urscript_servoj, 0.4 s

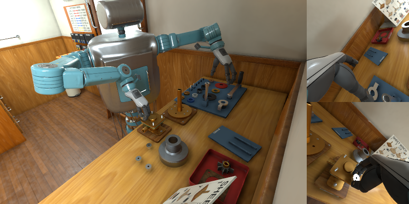R joints 108 26 -107 138 -131 83 -74, 380 -49 941, -1 0 -100, 97 22 -1, 15, tips 13 30 124, 25 59 125, 8 62 125. L joints 121 86 -98 128 75 -73 45, 444 357 1052, 0 0 -100, -100 0 0, 96, tips 15 12 123, 24 -106 124, 6 -106 125. Torso joints 277. Base. Camera 959 -231 1397, -78 33 -54, 44 89 -9
servoj([1.8814, 0.4504, -1.8739, 2.4071, -2.2792, 1.4456, -1.2962]) # right
rq_move(214) # right
set_thumb([0.013, 0.030, 0.124]) # right
set_index([0.025, 0.059, 0.125]) # right
set_middle([0.008, 0.062, 0.125]) # right
servoj([2.1141, 1.4970, -1.7053, 2.2379, 1.3131, -1.2796, 0.7772]) # left
rq_move(0) # left
set_thumb([0.015, 0.012, 0.123]) # left
set_index([0.024, -0.106, 0.124]) # left
set_middle([0.006, -0.106, 0.125]) # left
set_torso([0.277])
set_base([0.000, 0.000, 0.0000])

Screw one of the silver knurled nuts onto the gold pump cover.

servoj([1.9204, 0.1194, -1.8704, 2.1506, -1.8368, 1.8099, -0.4625]) # right
rq_move(254) # right
set_thumb([0.019, 0.060, 0.111]) # right
set_index([0.022, 0.046, 0.119]) # right
set_middle([0.006, 0.045, 0.117]) # right
servoj([2.1118, 1.4964, -1.7078, 2.2387, 1.3103, -1.2765, 0.7794]) # left
set_index([0.024, -0.105, 0.124]) # left
set_torso([0.278])
set_base([0.000, 0.000, -0.0001])
